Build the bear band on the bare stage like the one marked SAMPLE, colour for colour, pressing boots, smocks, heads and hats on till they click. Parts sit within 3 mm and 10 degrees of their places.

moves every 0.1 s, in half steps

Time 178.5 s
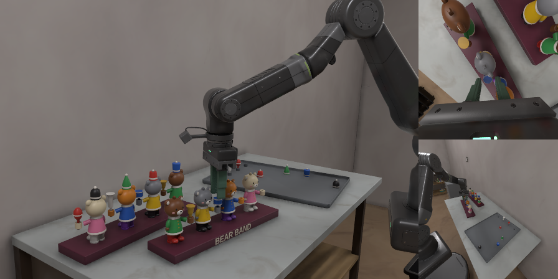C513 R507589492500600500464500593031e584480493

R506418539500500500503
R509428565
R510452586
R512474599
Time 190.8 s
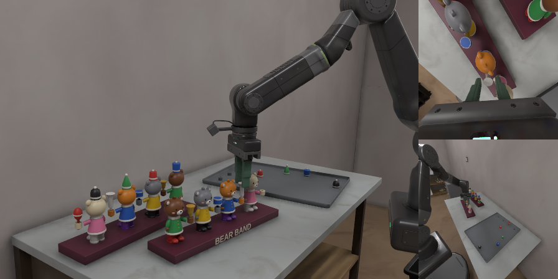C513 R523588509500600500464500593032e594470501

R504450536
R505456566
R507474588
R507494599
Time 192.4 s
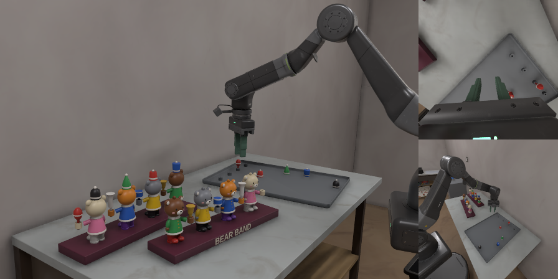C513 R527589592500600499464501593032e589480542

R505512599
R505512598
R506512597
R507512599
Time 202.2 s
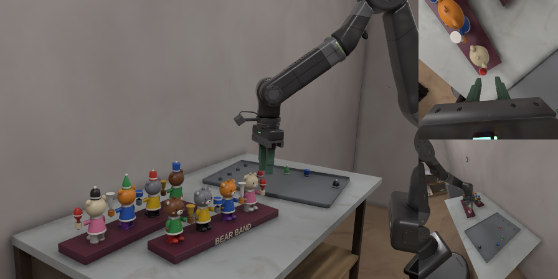C513 R543584532500600500468500595031e607462512

R551496589500520500500
R553512592500522500500
R553518592500522500500
R553520592502524499500
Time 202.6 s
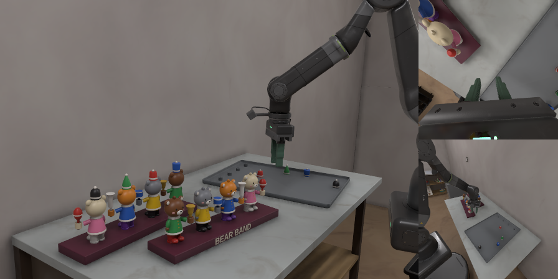C513 R554586552500600499484501599034e611460521

R553520592502524499500
R552520590502524499500
R552520590500526500500
R552520590500526500500
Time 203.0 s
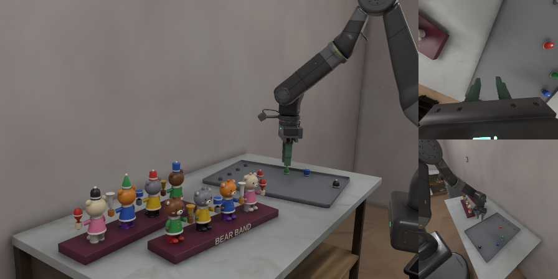C513 R566591572500600499504501600034e611462532

R555520591502524499500
R552518590502524499500
R552518590503526501500
R552520590503524501500
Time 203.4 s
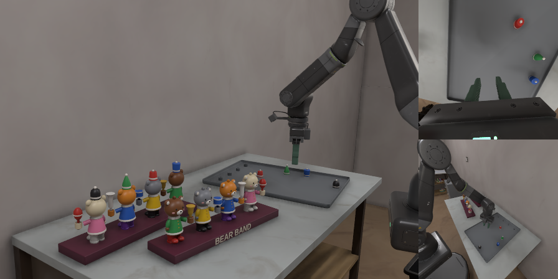C513 R577595593500600499523501597034e612465545

R552518590502522499500
R554518589502522499500
R551520589500522500500
R549522583500520500500
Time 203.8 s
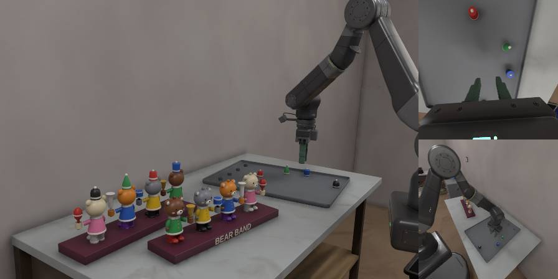C513 R589600613500600499539501592034e615471559

R543524572502516499500
R530524548502510499500
R516522524502506499500
R506512508
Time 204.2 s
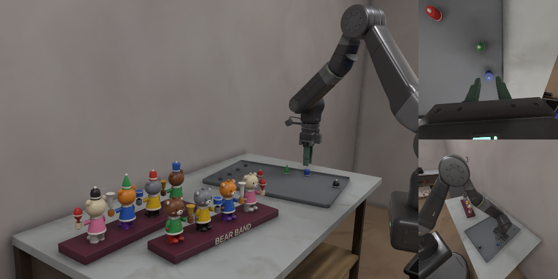C513 R596605625500600500547500588034e616476568

hold
hold
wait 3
R500498496
hold
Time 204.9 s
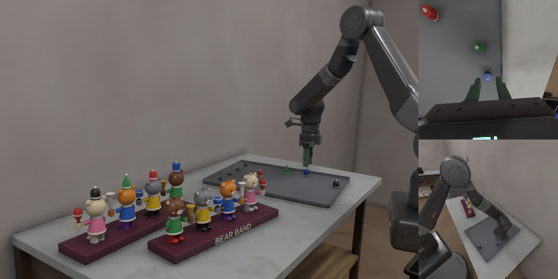C513 R596606626500600500548500588034e616477569

hold
hold
R500506496
R500516496
R501524497
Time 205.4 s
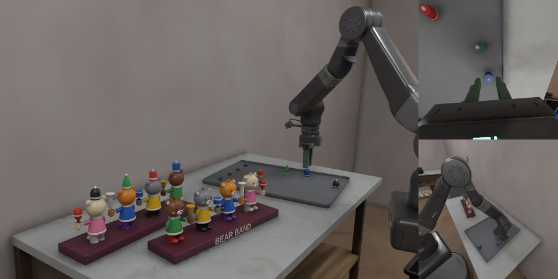C513 R596608625500600500548500588034e615478569

R501528497
R501528497
R501524497
R501518497
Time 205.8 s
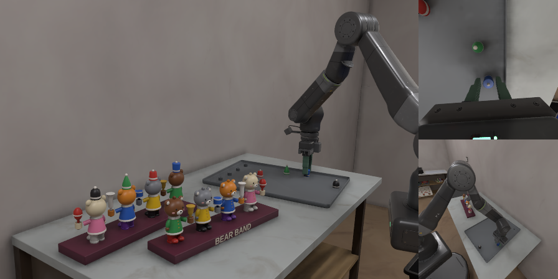C513 R596614625500600500548500588034e613481572

R501512497
hold
hold
R501498497500500500484
hold
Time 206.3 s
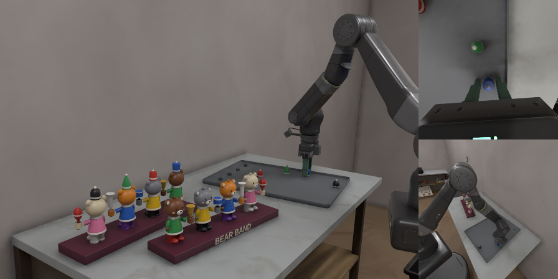C513 R596616625500600500548500588034e612482573

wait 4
R501498497500500500494
hold
hold
R497478495
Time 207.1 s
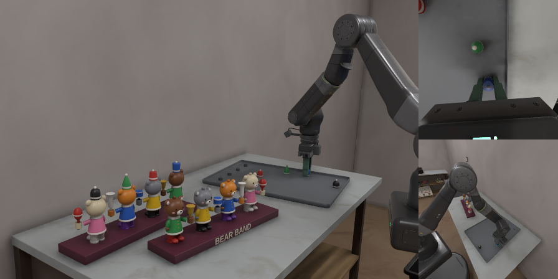C513 R595616625500600500548500588023e612482573

R494456487
R476444465
R458446440500502500500
R446456424
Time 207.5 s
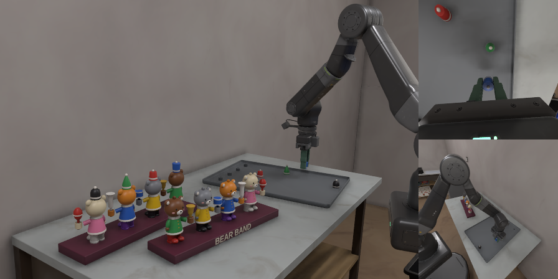C513 R590605618500600500548500588023e613475564

R442468417
R440476416
R440478416501502502500
R442480415
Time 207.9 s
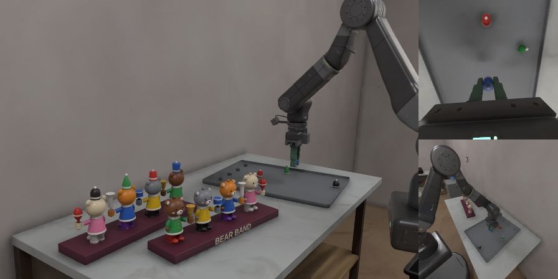C513 R577600600500600501549499587023e609469550

R442480415498502501500
R440480416
R441480418
R440480416
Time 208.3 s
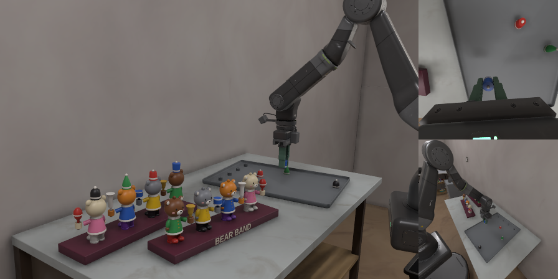C513 R563596581501600500550500587023e606467538

R440480416
R440480416500502500500
R442480417
R442480417498502501500
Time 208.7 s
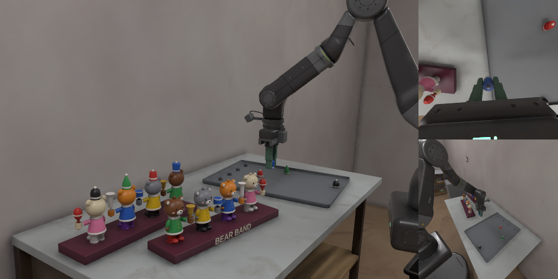C513 R549591562501600501551499586023e603466527

R441480418
R441482418
R441482418501502502500
R441480418
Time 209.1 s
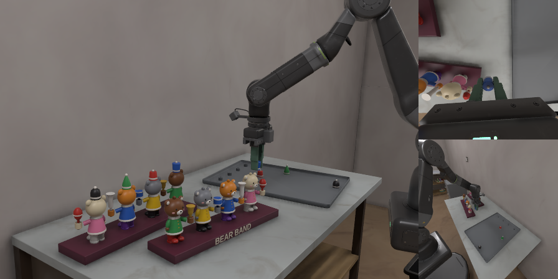C513 R536587544500600501552499586023e599466518

R440478416498502501500
R441480418
R442482417
R442480417
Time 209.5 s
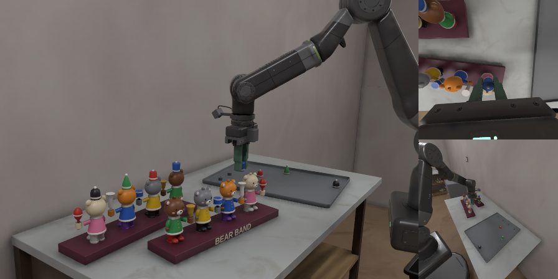C513 R522583525500600500553500585023e594469509

R441480418500502500500
R441480418
R441480418
R441480419499502503500
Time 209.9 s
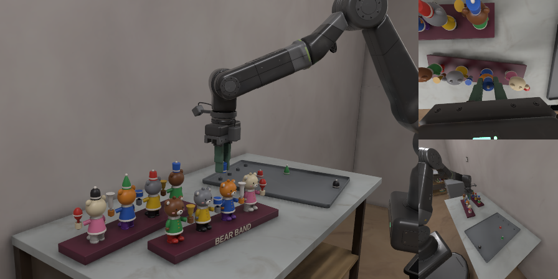C513 R508579507501600501553499585023e588475500

R441480419
R443480419
R443482419
R441486418498502501500
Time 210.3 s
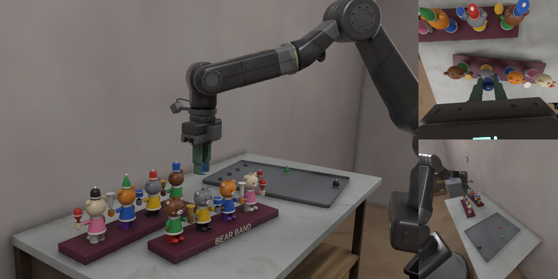C513 R495575488500600501554499584023e581483492

R441494419
R448512428
R458528440
R474532464
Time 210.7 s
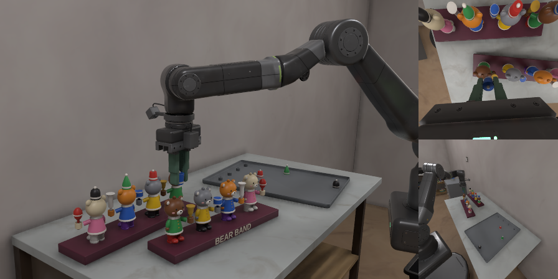C513 R483578472500600500555500584023e572496483

R490528485
R501514497
R503504501
hold
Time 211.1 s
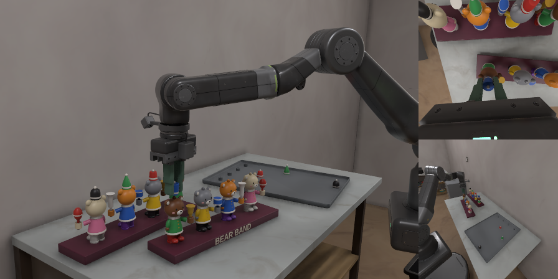C513 R481582470500600500555500584023e570499481

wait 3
R504498503
R504498505
hold
hold
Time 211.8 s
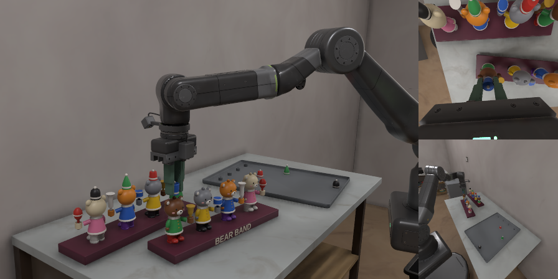C513 R481582470500600500555500584023e570499482

hold
R503500501
R503504501
R503506501
R502506499
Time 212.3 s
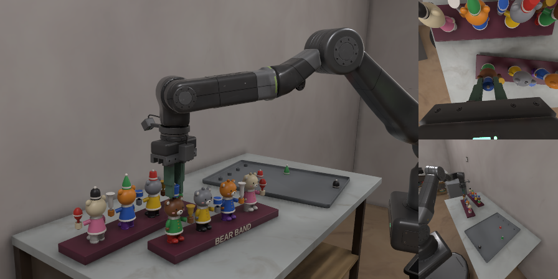C513 R481583470500600500555500584023e570500482

R502506499
R503504501
hold
hold
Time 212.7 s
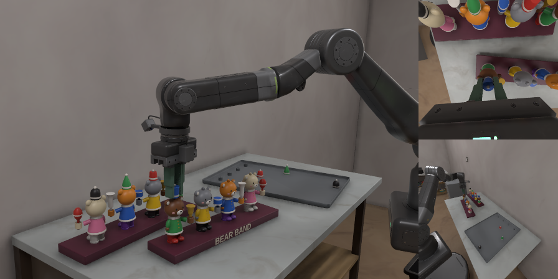C513 R481584470500600500555500584023e570500482

R503504501500530500500
R503504501500562500500
R503504501500582500500
R503504501500594500500
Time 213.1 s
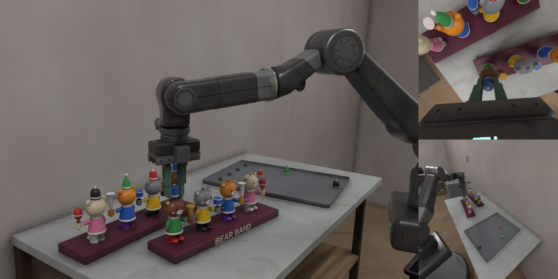C513 R481584470500600500588500548023e570500481

R503504501500602500500
R503502501500604500500
R503502501500604500500
R503502501500604500500
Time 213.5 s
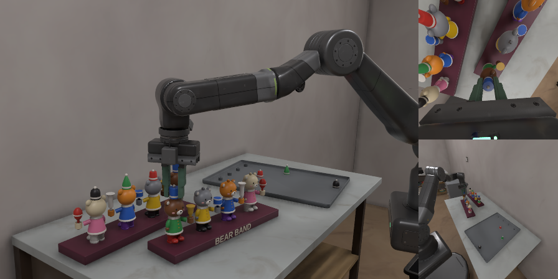C513 R481584470500600500596500471023e570500481

R503498501498594501500
R503496501498578501500
R504496503500548500500
R503496501500518500504
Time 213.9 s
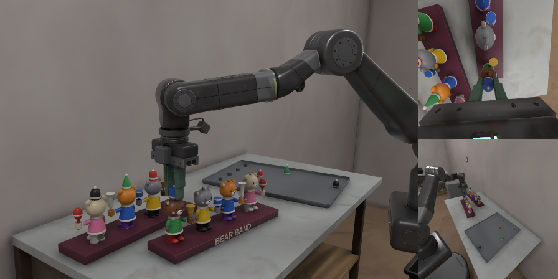C513 R481584470500600500573500431023e570500482

hold
hold
R503496501501500502504
hold
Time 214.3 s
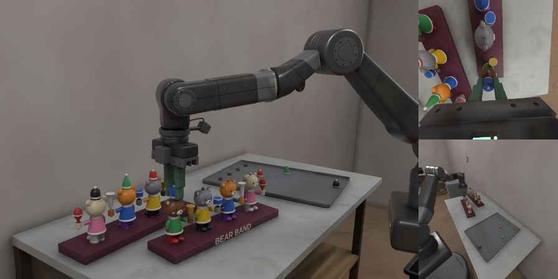C513 R481584470500600500573500431023e570500482

hold
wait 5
R503498501500492500490
R503502501500484500500
R503508501500486500500
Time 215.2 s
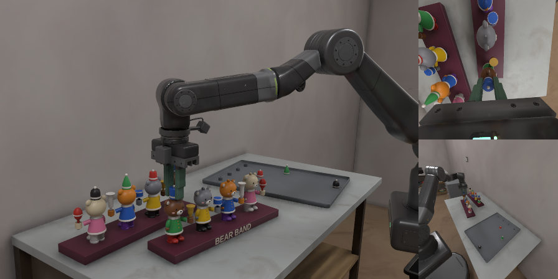C513 R481585470500600500577500436022e570500481

R503510501
R503514501
R503518501
R503518501
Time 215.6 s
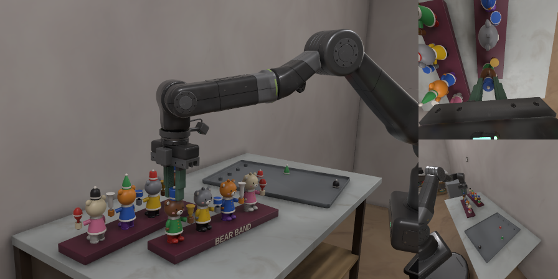C513 R481585470500600500578500438022e570501481

hold
hold
R503508501
R503498501
R503496501
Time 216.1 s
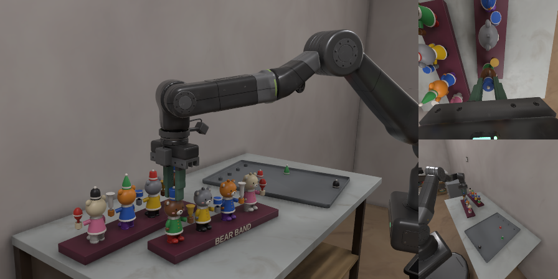C513 R481585470500600500578500438022e570501481

R503494501
hold
hold
R503494501500500500511
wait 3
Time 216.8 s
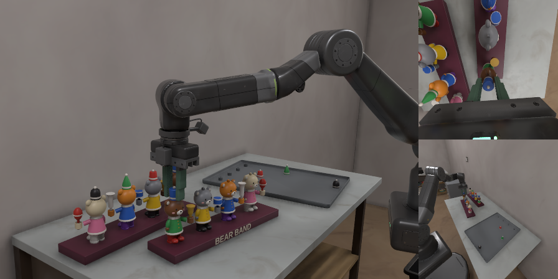C513 R481585470500600500578500438034e570500481

hold
hold
hold
hold
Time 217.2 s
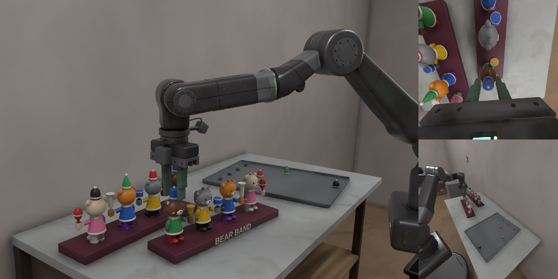C513 R481585470500600500578500438033e570500481

hold
hold
hold
R503476501
R504454505
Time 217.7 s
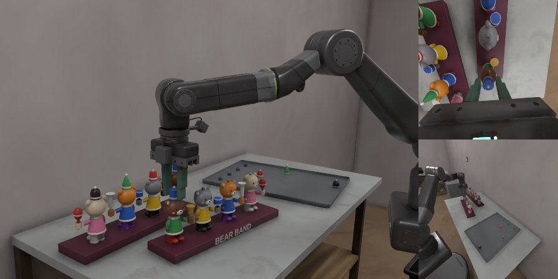C513 R481583470500600500578500438033e570500481

R513436523
R523436544
R533458569
R541490587
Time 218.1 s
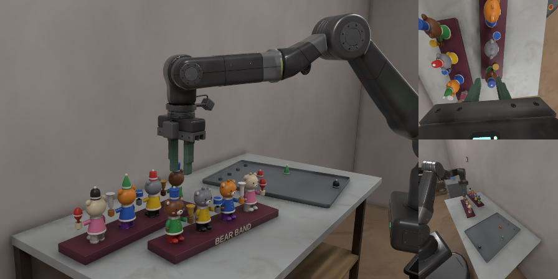C513 R485571479500600500578500438033e575490487

R545510594
R545516594
R545518594
R545520594
